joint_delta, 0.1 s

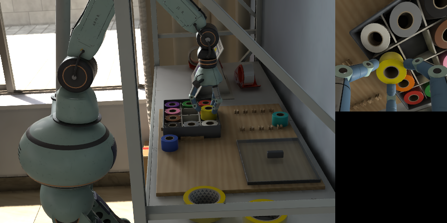R joints 11 15 116 3 42 -123, 402 -81 85, 0 0 -100, -34 94 0, 49, tips 0 -32 146, 28 16 146, -28 16 146. Torso joints 281. Base. Camera -1 -1599 736, 15 91 -39, 98 -19 -5

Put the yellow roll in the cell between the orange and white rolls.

R499512505501482500485t500513496i484491494m516491493 B500500500
